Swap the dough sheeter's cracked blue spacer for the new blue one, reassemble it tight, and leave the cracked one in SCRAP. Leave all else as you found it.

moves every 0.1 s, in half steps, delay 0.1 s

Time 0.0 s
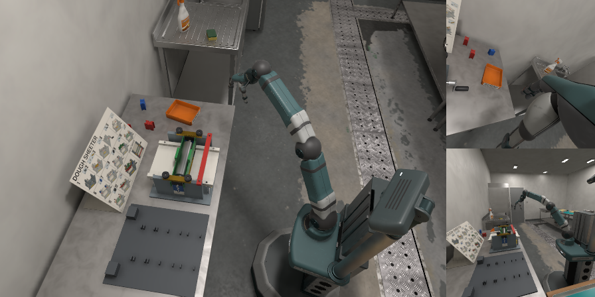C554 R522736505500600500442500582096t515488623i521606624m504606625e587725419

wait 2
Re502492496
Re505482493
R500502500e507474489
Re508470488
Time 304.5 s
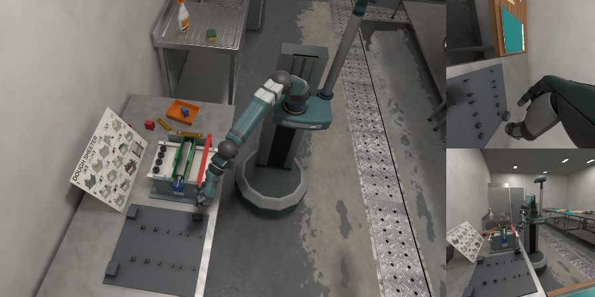C554 R479765384433574496506500400025t515519624i515574626m506543574e562698481

hold
R499522502
R498548504
R495576504
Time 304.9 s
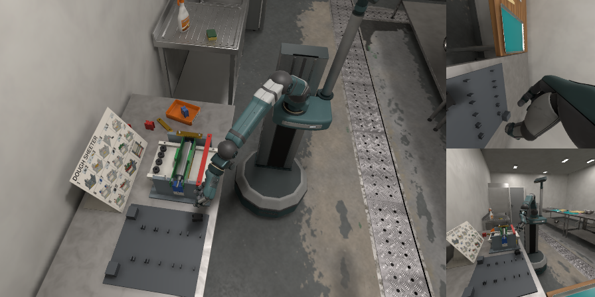C554 R479765384433574496506500400025t515519624i515574626m506543574e562699481

R495594504
R497602501
R499604502500500500500
R501600503
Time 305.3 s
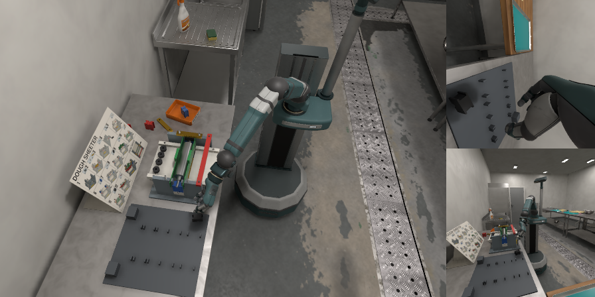C554 R478785385433574497505500400025t515519624i515574626m506543574e559705477

R502594501
R500576500
R500554500
R500526500
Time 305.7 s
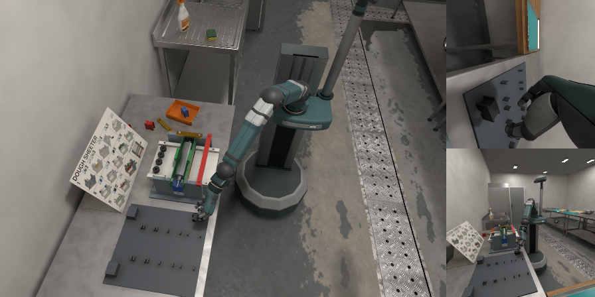C554 R478802385433574497505500400025t515519624i515574626m506543574e555714473

hold
hold
hold
hold
hold
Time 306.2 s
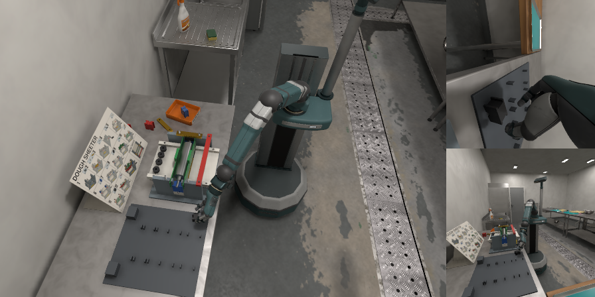C554 R478807385433574497505500400025t515519624i515574626m506543574e554716472

R503500499
hold
R501500498
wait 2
R501512503
R500526504
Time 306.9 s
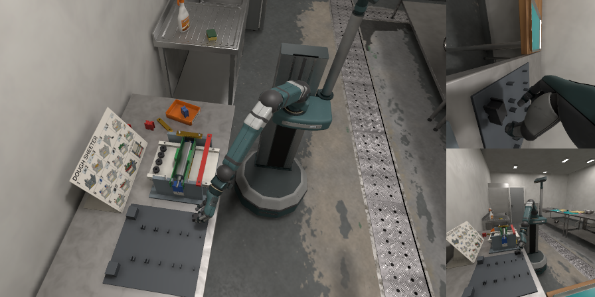C554 R478807385433574496505500400025t515519624i515574626m506543574e555716472

R500534504
R500534504t500505500i500493499
R499528502
R500520500t500505500i500493500
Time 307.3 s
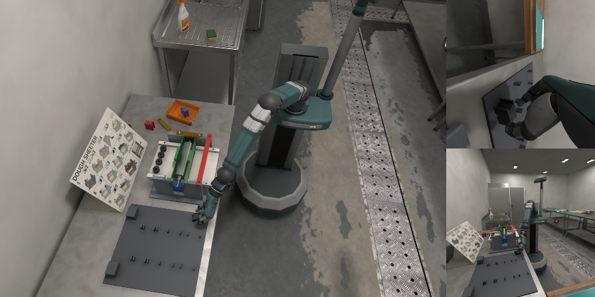C554 R478814386433574497505500400024t515520624i515573626m506543574e553719471

R500512500t500505500i500495500
Rt500504500i500495500
Rt500504500i500494500
Rt500505500i501495500
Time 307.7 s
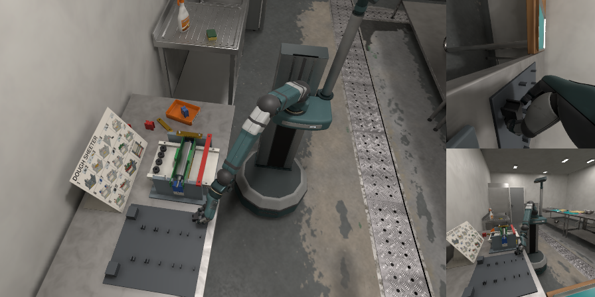C554 R478816386433574497505500400014t515526624i515566625m506543574e553720470

Rt500503499i501497499
Rt500507498i501494498m500500498
Rt501511497i501490497m500500497
Rt501510497
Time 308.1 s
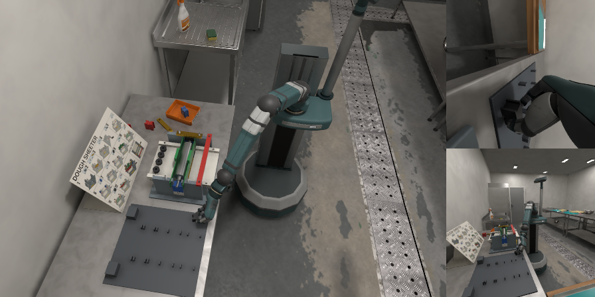C554 R478816386433574497505500400012t515527624i516564626m506543574e553720470

R500498500t501511498i502489497m500500497
R500488500m500500497
R500472500m500500497
R499450502
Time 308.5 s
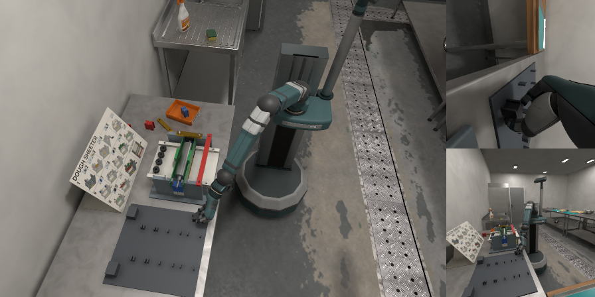C554 R478816386433574497505500400011t515528624i516564626m507543570e553720470

R497432505500502500500i501489497m500500497
R492412511
R485402519500504500500
R476398528500506500500m500500497
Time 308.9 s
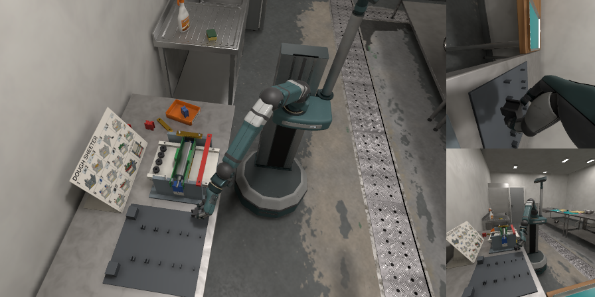C554 R478802387433574497504500400011t515528625i516564626m507544567e555712474

R470402536500508500500
R465410545501510498500
R457414552501510498500m500501498
R451422560500512500500
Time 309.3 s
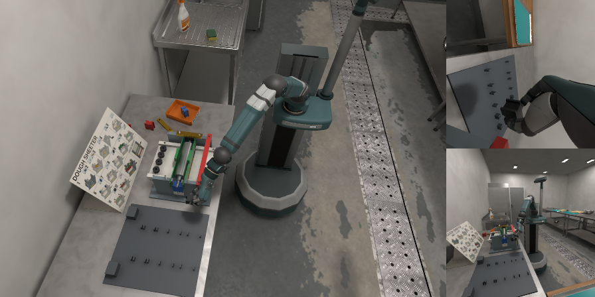C554 R473784392433574499500500400011t515528625i516564626m507544564e558701482

R446432564500512500500
R448446565500512500500
R450464562500512500500
R459498548500510500500
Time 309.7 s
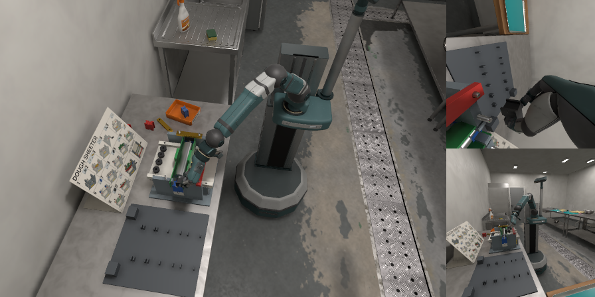C554 R462767407433574506491500400011t515528625i516564626m507545563e557696489

R473532533500506500500
R486548518
R495546506
R499528502
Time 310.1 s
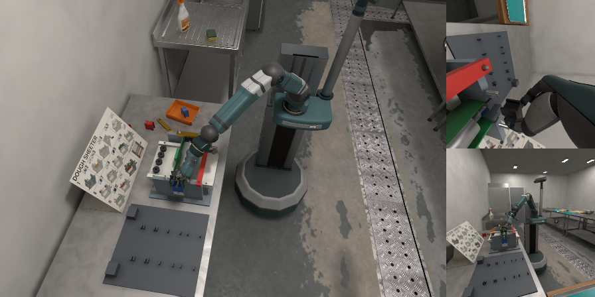C554 R456771414434574509486500401011t515528625i516564626m507545563e555696491

R500512500500500500500
R500500500
hold
R500500500
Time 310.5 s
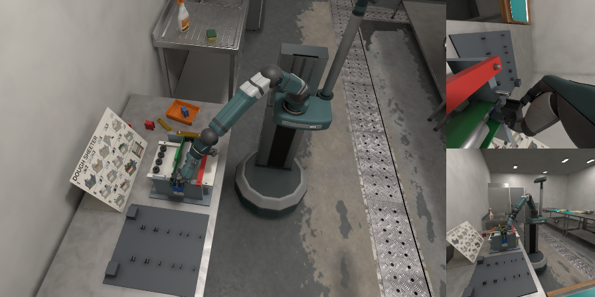C554 R456775414434574510486500401011t515528625i516564626m507545563e554698490

R500506500
R501514503502498501500
R501518503
R500516500
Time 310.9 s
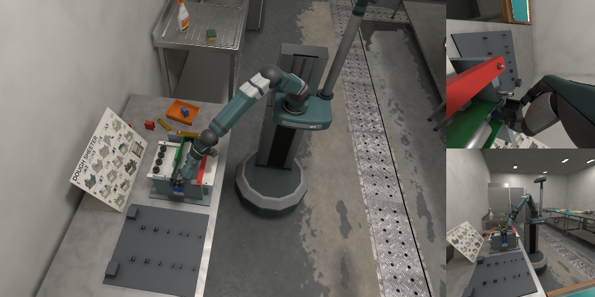C554 R456776414433574510486500401011t515528625i516564626m507545563e553698490

R500510500
hold
hold
hold
R500516500
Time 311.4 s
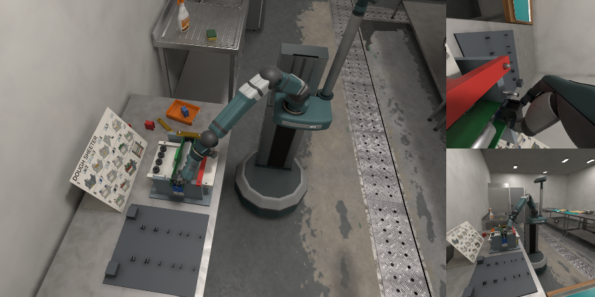C554 R456779414433574510486501401011t515528625i516564626m507545563e553699490

R500530500
R500532500
R502522501
R502510501
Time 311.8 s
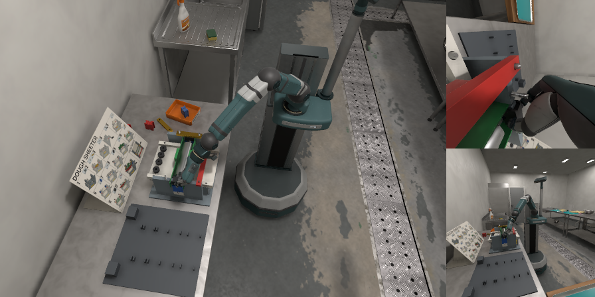C554 R456783414433574510486501401012t515528625i516564626m507545563e552701489

hold
hold
hold
hold
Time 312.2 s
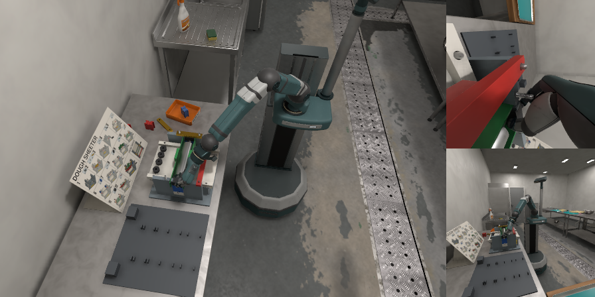C554 R456785415433574510486501401012t515528625i515564626m507545563e551701488

hold
Rt502507498i501493498
Rt500502500i500498500
Rt500498500i500502500
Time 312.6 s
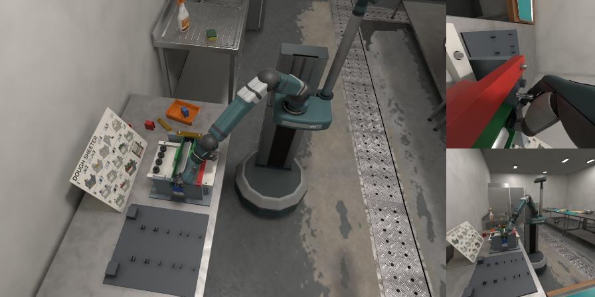C554 R456785415433574510486501401012t515528625i515564626m507545563e551701488

Rt500496500i500504500
R500500500t500494500i500507500m500500501
Rt500492500i500509500m500499506
Rt500495500m500498507
